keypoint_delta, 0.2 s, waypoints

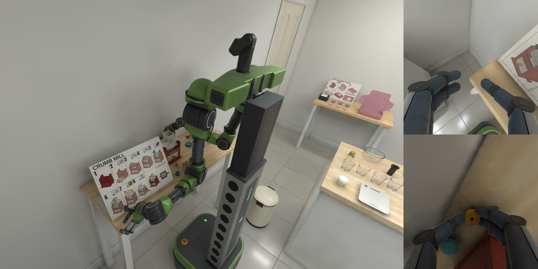R -167 958 1335, -14 99 1, 99 14 -6, 16, tips 0 -16 145, 12 16 146, -12 18 147. L -267 935 604, -63 77 -12, -19 0 98, 32, tips 0 25 145, 12 -24 146, -12 -24 147. Base. Camera 981, 6 53 84, 99 -11 0

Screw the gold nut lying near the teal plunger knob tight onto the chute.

R501481500513501500484497501t500507498i500494497m500492498 L500500500501500495499500504t500500500i500500500m500500500 B500500500
